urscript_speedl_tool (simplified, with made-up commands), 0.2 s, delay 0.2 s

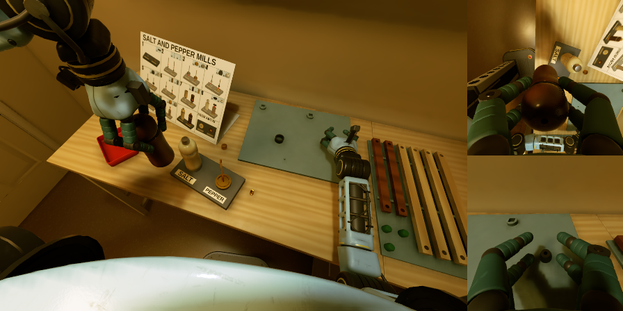R 390 552 441, 25 40 88, 96 0 -27, 33, tips 19 -24 131, 19 25 131, -19 25 131, -19 -25 131. L -171 286 230, 3 100 0, 26 -1 97, 35, tips 19 26 131, 19 -26 131, -19 -27 131, -19 27 130. Base. Camera 608, 0 84 54, 100 0 0

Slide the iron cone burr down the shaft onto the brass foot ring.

right: speedl(in_tool([-0.007, -0.002, 0.014, 0.00, 0.00, 0.00]), a=5)
right: rq_move(181)
right: set_thumb([0.000, 0.000, 0.000])
right: set_index([0.000, 0.000, 0.000])
right: set_middle([0.000, 0.000, 0.000])
right: set_ring([0.000, 0.000, 0.000])
left: speedl(in_tool([0.000, 0.000, 0.000, 0.00, 0.00, 0.00]), a=5)
left: rq_move(209)
left: set_thumb([0.000, 0.000, 0.000])
left: set_index([0.000, 0.000, 0.000])
left: set_middle([0.000, 0.000, 0.000])
left: set_ring([0.000, 0.000, 0.000])
set_base([0.000, 0.000, 0.00])
